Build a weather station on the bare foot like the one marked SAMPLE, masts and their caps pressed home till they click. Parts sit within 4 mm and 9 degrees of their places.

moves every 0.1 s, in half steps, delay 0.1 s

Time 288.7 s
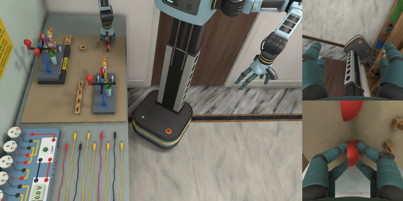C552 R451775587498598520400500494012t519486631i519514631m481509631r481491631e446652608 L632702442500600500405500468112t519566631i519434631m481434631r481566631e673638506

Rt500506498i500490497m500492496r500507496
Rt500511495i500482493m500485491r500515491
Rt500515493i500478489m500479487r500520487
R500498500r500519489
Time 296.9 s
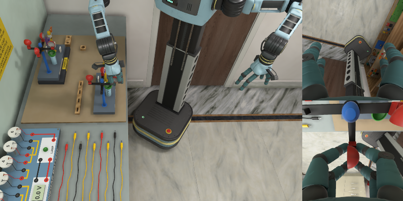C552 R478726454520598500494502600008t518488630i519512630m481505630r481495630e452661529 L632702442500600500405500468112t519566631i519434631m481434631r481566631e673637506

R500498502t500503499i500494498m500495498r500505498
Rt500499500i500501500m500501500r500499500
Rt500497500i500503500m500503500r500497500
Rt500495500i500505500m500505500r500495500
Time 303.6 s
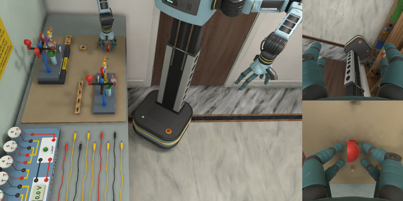C552 R453775570499600507400500493033t518475631i519524631m481524631r481476631e444654605 L632702442500600500405500468112t519566631i519434631m481434631r481566631e673638506

hold
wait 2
Rt500504500i500496500m500495500r500505500
hold
Rt500504500i500496500m500495500
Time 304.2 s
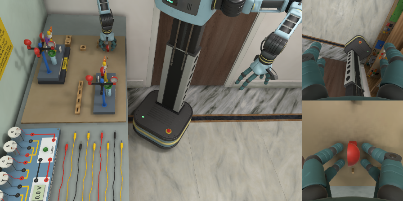C552 R453776571499600507400499493031t518476631i519524631m481524631r481476631e444655604 L632702442500600500405500468112t519566631i519434631m481434631r481566631e673638506

Rt500504500i500496500m500495500r500504500
Rt500504500i500496500m500495500r500504500
Rt500504500i500496500m500495500r500504500
Rt500504500i500496500m500495500r500504500
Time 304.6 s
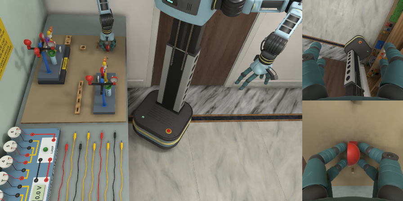C552 R453776571499600507400499493021t518482631i519519631m481517631r481482631e444655604 L632702442500600500405500468112t519566631i519434631m481434631r481566631e673638506

Rt500504500i500496500m500495500r500504500
Rt500504500i500496500m500495500r500504500
Rt500504500i500496500m500495500r500504500
Rt500499500i500501500m500495500r500504500
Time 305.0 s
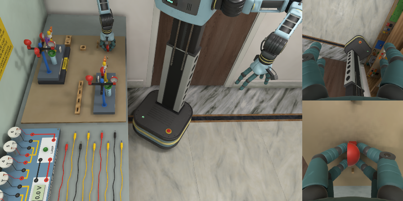C552 R453776571499600507400499493012t518486631i519515631m481512631r481486631e444655604 L632702442500600500405500468112t519566631i519434631m481434631r481566631e673638506

Rt500499500i500501500m500495500r500504500
Rm500495500r500504500
Rr500504500
Rr500505500
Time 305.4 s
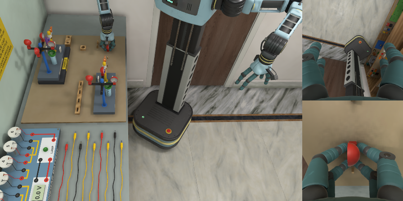C552 R453776571499600507400499493013t518486631i519515631m481506631r481491631e444655604 L632702442500600500405500468112t519566631i519434631m481434631r481566631e673638506

Rt500502499i500496499m500495498r500503499
Rt500508497i500487495m500487493r500511494
Rt500514494i500479491m500479488r500519489
R500490500t500515493i500478489m500477486r500521487
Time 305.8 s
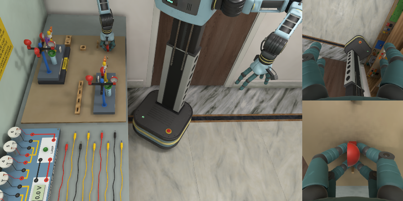C552 R453776571499600507400499493009t518487630i519513631m481504631r481493631e444655604 L632702442500600500405500468112t519566631i519434631m481434631r481566631e673638506

R500476500t500514494r500521488
R500456500500508500500m500478487
R504440501500522500500
R506426499500534500500
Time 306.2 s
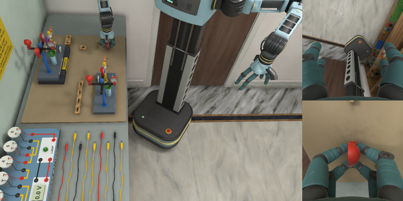C552 R453771571499600507400499495008t518488630i519513631m481504631r481493630e445653606 L632702442500600500405500468112t519566631i519434631m481434631r481566631e673638506

R507418495500544500500
R509414489500548500500e539464551
R509414481500548500500e538472543
R510416468500550500500e533482536
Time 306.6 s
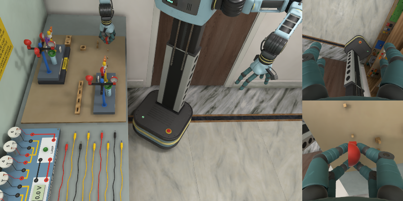C552 R454758569501600507402499519008t518488630i519513631m481504631r481493630e450646614 L632702442500600500405500468112t519566631i519434631m481434631r481566631e673638506

R510420458502550500500
R511426448502550500500
R510434438502550498500
R510442428500550500500
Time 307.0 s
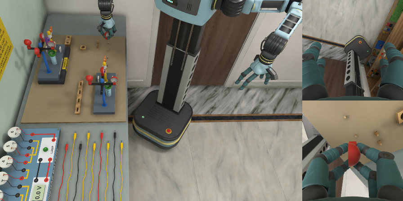C552 R456745562502600507411499546008t518488630i519513631m481504631r481493630e455644619 L632702442500600500405500468112t519566631i519434631m481434631r481566631e673638506

R509450420500550500500
R511458416500548500500
R510464412500548498500
R510466412500548498500
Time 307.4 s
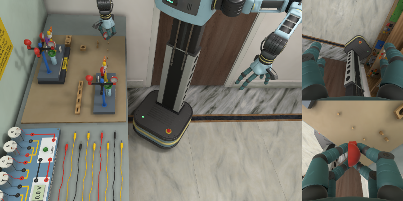C552 R457736549504600506428499569008t518488630i519513631m481504631r481493630e450647615 L632702442500600500405500468112t519566631i519434631m481434631r481566631e673638506

R510468410500550500500
R510468410500550500500
R510468410500550500500
R510468410500548500500
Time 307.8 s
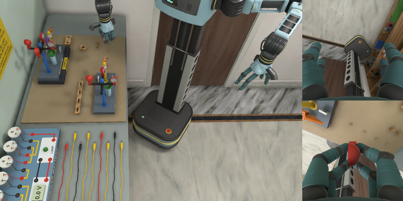C552 R459731534506600505451499587008t518488630i519513631m481504631r481493630e443650603 L632702442500600500405500468112t519566631i519434631m481434631r481566631e673638506

R510468410500548500500
R508468410500548500500e475506421
R508468410498550500500e481502418
R506468410498550500500e483496424
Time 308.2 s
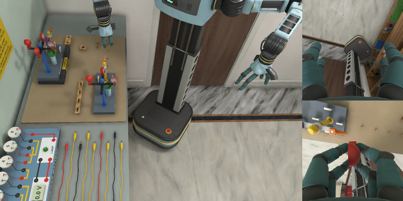C552 R460726518508600504477498597008t518488630i519513631m481504631r481493630e438653590 L632702442500600500405500468112t519566631i519434631m481434631r481566631e673638506

R506468412498550500500
R506468412500548500500
R506468410500548500500
R506468410498548500500
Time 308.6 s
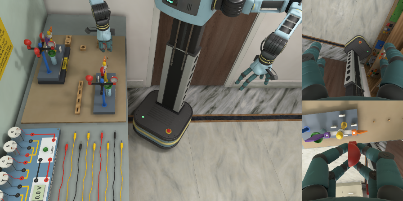C552 R461720503508600501506498600008t518488630i519513631m481504631r481493630e436653576 L632702442500600500405500468112t519566631i519434631m481434631r481566631e673638506

R504468411498550500500
R504468413498550498500
R502468411498550498500
R502468411498548500500
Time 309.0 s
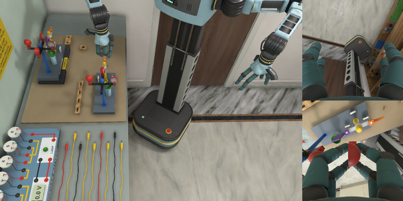C552 R462715487509600499534498594008t518488630i519513631m481504631r481493630e436653563 L632702442500600500405500468112t519566631i519434631m481434631r481566631e673638506

R502468413498548500500
R502466413498548500500
R500466413498548500500
R500468413498548500500
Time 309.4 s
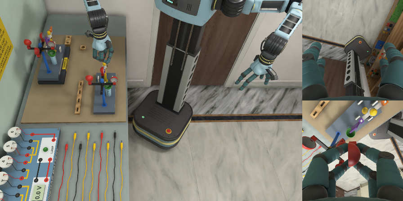C552 R462710472509600496559498581008t518488630i519513631m481504631r481493630e439652550 L632702442500600500405500468112t519566631i519434631m481434631r481566631e673638506

R500468413498548500500
R500470415498550500500
R498470413498550500500
R498476413498550500500
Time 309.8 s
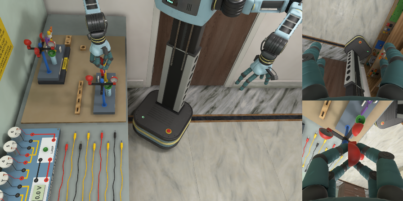C552 R462705457508600494579498561008t518488630i519513631m481504631r481493630e445650537 L632702442500600500405500468112t519566631i519434631m481434631r481566631e673638506

R498484413498548500500
R499500417498548500500
R497522422498548502500t500512495i500478489
R496544438498548502500
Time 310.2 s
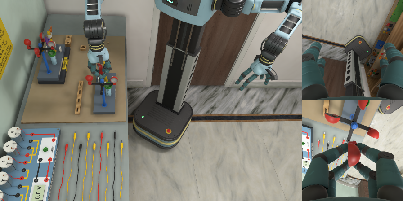C552 R462703441506599492593497536008t518488630i519513631m481504631r481493630e455649524 L632702442500600500405500468112t519566631i519434631m481434631r481566631e673638506

R494560456498546502500
R493564477498538502500
R493558491498528500500
R494544501498516500500
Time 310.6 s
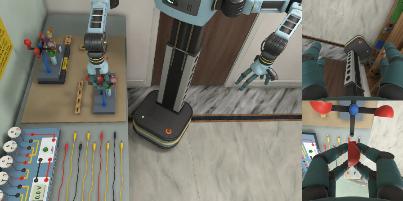C552 R461712434503600491599498512008t518488630i519512631m481504631r481493630e465652516 L632702442500600500405500468112t519566631i519434631m481434631r481566631e673638506

hold
hold
hold
hold
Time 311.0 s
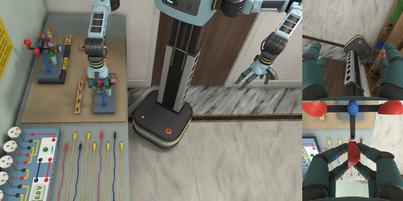C552 R461716433503599490600498507008t518488630i519512631m481504631r481493630e466655515 L632702442500600500405500468112t519566631i519434631m481434631r481566631e673638506

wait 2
R499498506
R499498508
hold
R499498506
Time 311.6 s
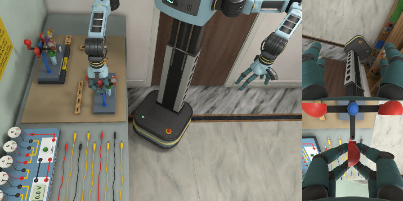C552 R461716434503599490600498507008t518488630i519512631m481504631r481493630e466655515 L632702442500600500405500468112t519566631i519434631m481434631r481566631e673638506

hold
hold
R501512504502500500500
R502526502
R502534502504500499500
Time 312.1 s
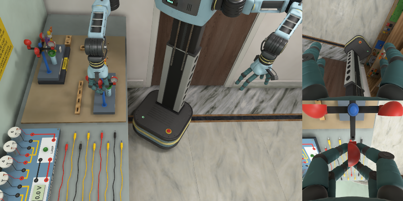C552 R461717434503600491600498507008t518488630i519512631m481504631r481493630e465655515 L632702442500600500405500468112t519566631i519434631m481434631r481566631e673638506

R502532502504500499500
R501522504
hold
hold
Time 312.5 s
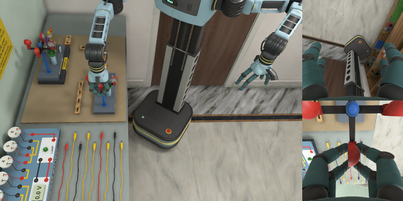C552 R461722433503600493600497507008t518488630i519512631m481504631r481493630e470657513 L632702442500600500405500468112t519566631i519434631m481434631r481566631e673638506

hold
hold
hold
R500500502
R500504502
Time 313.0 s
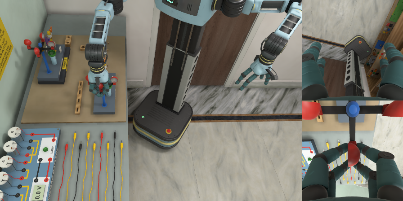C552 R461722434503600493600497507008t518488630i519512631m481504631r481493630e470658513 L632702442500600500405500468112t519566631i519434631m481434631r481566631e673638506

R500506502
R501506504
R499504504
R499504506
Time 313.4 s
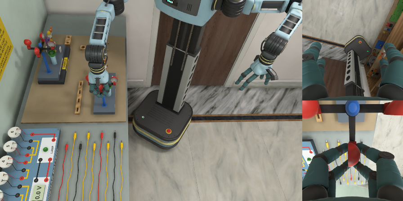C552 R461724433503600493600497507008t518488630i519512631m481504631r481493630e471658512 L632702442500600500405500468112t519566631i519434631m481434631r481566631e673638506

hold
R501502506
R499502506
R499504504
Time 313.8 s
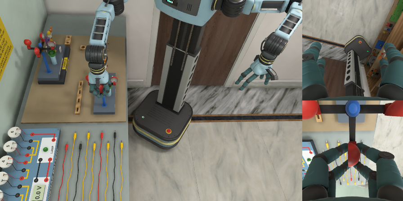C552 R461724433503600493600497507008t518488630i519512631m481504631r481493630e471658513 L632702442500600500405500468112t519566631i519434631m481434631r481566631e673638506

R499504504
R501504504
hold
hold
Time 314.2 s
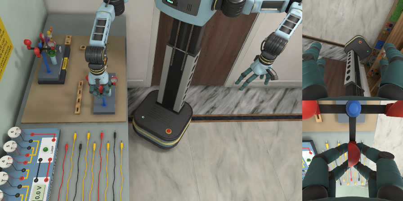C552 R461725433503600493600497507008t518488630i519512631m481504631r481493630e471659512 L632702442500600500405500468112t519566631i519434631m481434631r481566631e673638506

R501500504
hold
hold
hold
R501504504
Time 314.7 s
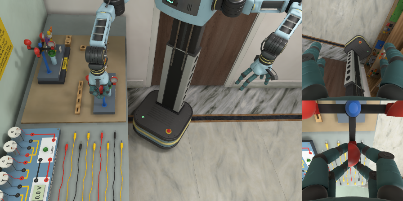C552 R461725433503600493600497507008t518488630i519512631m481504631r481493630e472659512 L632702442500600500405500468112t519566631i519434631m481434631r481566631e673638506

R501510504
R501510504
hold
hold
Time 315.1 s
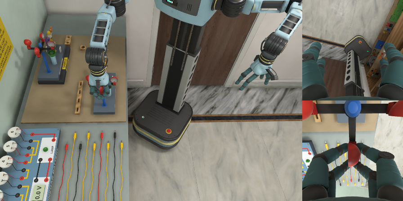C552 R461727433503600493600497507008t518488630i519512631m481504631r481493630e473659512 L632702442500600500405500468112t519566631i519434631m481434631r481566631e673638506

R499500506
hold
hold
hold
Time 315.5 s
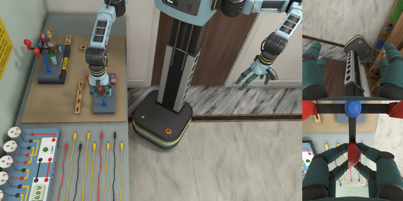C552 R461727433503600493600497507008t518488630i519512631m481504631r481493630e472660512 L632702442500600500405500468112t519566631i519434631m481434631r481566631e673638506

Rt500506498i500488495m500488494r500511495
Rt500501500i500501500m500501500r500501500
Rt500498500i500502500m500502500r500498500
Rt500496500i500504500m500504500r500496500
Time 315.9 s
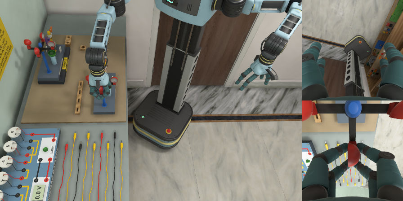C552 R461727433503600493600497507011t518487630i519514631m481505631r481492631e472660512 L632702442500600500405500468112t519566631i519434631m481434631r481566631e673638506

Rt500489500i500510500m500515500r500487500
Rt500485500i500514500m500520500r500483500
Rt500491500i500509500
hold
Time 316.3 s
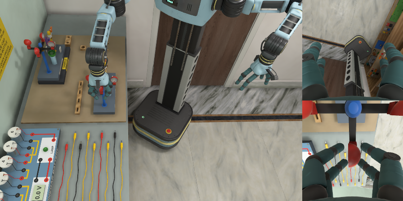C552 R461727433503600493600497507034t518475631i519525631m481520632r481479631e472660512 L632702442500600500405500468112t519566631i519434631m481434631r481566631e673638506

Rr500496500
hold
Rt500500501
hold
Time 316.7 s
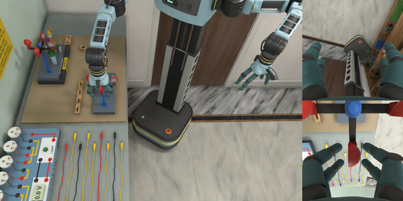C552 R461727433503600493600497507037t518473631i519527631m481526631r481474631e472660512 L632702442500600500405500468112t519566631i519434631m481434631r481566631e673638506

R501496504
hold
R501488504
R499474504
R499458504
R499446504
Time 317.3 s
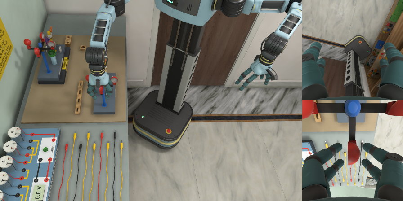C552 R461725433503600493600497507037t518473631i519527631m481527631r481474631e472659512 L632702442500600500405500468112t519566631i519434631m481434631r481566631e673638506

R503434506
R506424503
R526416498
R553412489
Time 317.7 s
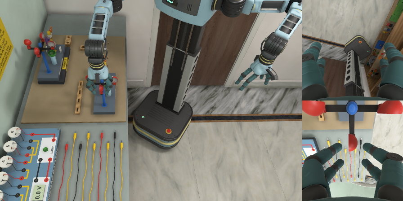C552 R461715433503600493600497507037t518473631i519527631m481527631r481474631e469654513 L632702442500600500405500468112t519566631i519434631m481434631r481566631e673638506

R580414481
R600420476
R604432476
R596444477
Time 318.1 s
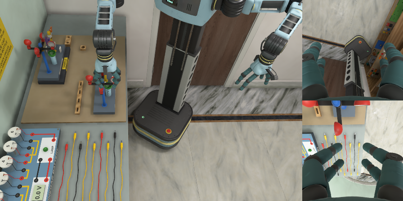C552 R472701430503600493600497507037t518473631i519527631m481527631r481474631e473648511 L632702442500600500405500468112t519566631i519434631m481434631r481566631e673638506

R580462483
R561486488
R542500494
hold
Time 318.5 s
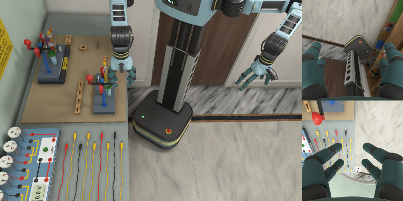C552 R487694426503600493600497507037t518473631i519527631m481527631r481474631e483644506 L632702442500600500405500468112t519566631i519434631m481434631r481566631e673638506

hold
R501500504
hold
hold
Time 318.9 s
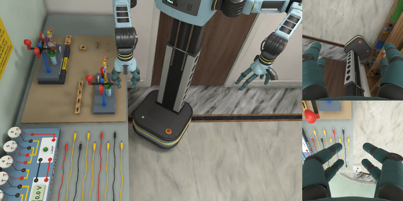C552 R490695425503600493600497507037t518473631i519527631m481527631r481474631e485644506 L632702442500600500405500468112t519566631i519434631m481434631r481566631e673638506

hold
hold
hold
hold
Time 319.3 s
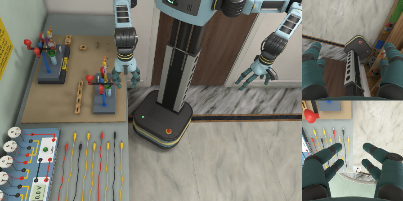C552 R490695425503600493600497507037t518473631i519527631m481527631r481474631e486644506 L632702442500600500405500468112t519566631i519434631m481434631r481566631e673638506

hold
hold
hold
hold
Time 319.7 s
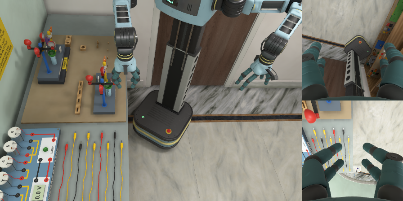C552 R490695425503600493600497507037t518473631i519527631m481527631r481474631e486644506 L632702442500600500405500468112t519566631i519434631m481434631r481566631e673638506

done
